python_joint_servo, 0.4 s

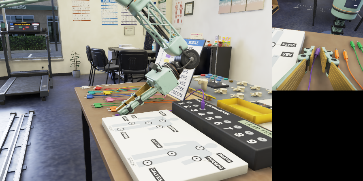R joints 17 75 62 -13 97 -10, 702 -284 808, -82 2 -57, 3 100 0, 20. Torso joints 164. Base. Camera 454 -1122 1117, 33 91 -25, 94 -34 0
arm.servo_j([0.298, 1.311, 1.082, -0.221, 1.689, -0.181])
arm.gripper.move(0.020)
torso.move(0.164)
base.move(0.000, 0.000, 0.000)

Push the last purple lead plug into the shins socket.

arm.servo_j([0.321, 1.318, 1.064, -0.174, 1.707, -0.145])
